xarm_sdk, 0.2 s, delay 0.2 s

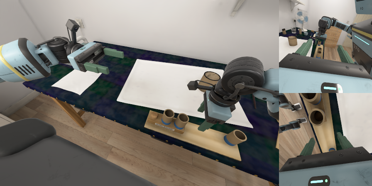R 479 -123 881, 0 0 -100, 100 3 0, 75. L 450 215 1067, 1 -100 0, -100 -1 -1, 85. Base. Head 22 48. Camera 209 29 1242, 62 25 -74, 37 -93 0
right.set_servo_cartesian([478.6, -122.9, 880.8, 179.9, -0.3, 91.5])
right.set_gripper_position(576)
left.set_servo_cartesian([449.9, 214.5, 1067.4, -107.9, -89.3, -161.7])
left.set_gripper_position(657)
base.move(0.0, 0.0, 0.0)
head.move(21.6, 47.8)

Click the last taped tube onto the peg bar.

right.set_servo_cartesian([487.3, -224.1, 878.2, 179.7, 0.2, 91.0])
left.set_servo_cartesian([449.9, 214.4, 1067.5, -109.1, -89.3, -160.4])
base.move(0.0, 0.1, 0.0)
